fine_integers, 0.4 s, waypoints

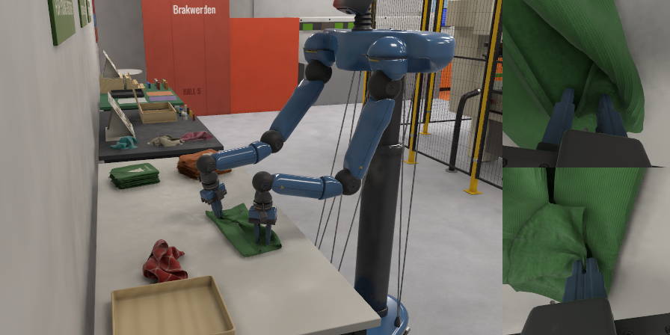R 582 -119 36, -23 -8 -97, 91 33 -24, 3. L 505 136 19, 0 0 -100, -82 57 0, 28. Base. Camera 1165 1528 800, -38 -87 -31, -91 40 0
58197,-11893,3631,-17179,-24366,2965,281,50506,13589,1860,14539,-27833,-50,2801,0,0,0

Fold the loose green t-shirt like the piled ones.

58200,-11894,3620,-17294,-24424,2896,4,50479,13635,1814,14515,-27992,-41,2103,36,-4,-2
